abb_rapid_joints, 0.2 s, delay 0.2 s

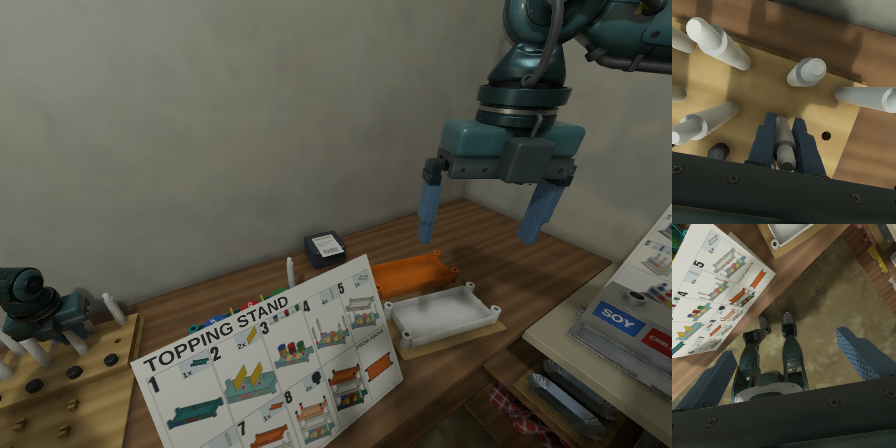R joints 133 41 -102 105 -55 98 -117, 383 -163 1264, 0 0 -100, 0 -100 0, 110. L joints 78 65 -105 55 94 -52 23, 506 602 897, 22 14 -97, 50 -86 -1, 18. Torso joints 479. Base. Camera 119 0 1431, 86 1 -51, 1 -100 0
T_ROB_R: MoveAbsJ [132.6,41.1,-101.9,104.9,-55.1,98.2,-117.1], vmax, fine, tool0;
T_ROB_R: g_MoveTo 110.0;
T_ROB_L: MoveAbsJ [77.9,64.9,-105.1,55.4,94.4,-52.1,22.6], vmax, fine, tool0;
T_ROB_L: g_MoveTo 18.3;
Set_torso [479.2];
Set_base [0.0,0.0,0.0];

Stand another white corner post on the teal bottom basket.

T_ROB_R: MoveAbsJ [132.6,41.2,-101.9,105.0,-55.1,98.2,-117.1], vmax, fine, tool0;
T_ROB_L: MoveAbsJ [80.4,66.5,-104.6,58.0,92.7,-54.7,23.8], vmax, fine, tool0;
T_ROB_L: g_MoveTo 0.0;
Set_base [0.0,0.1,0.0];
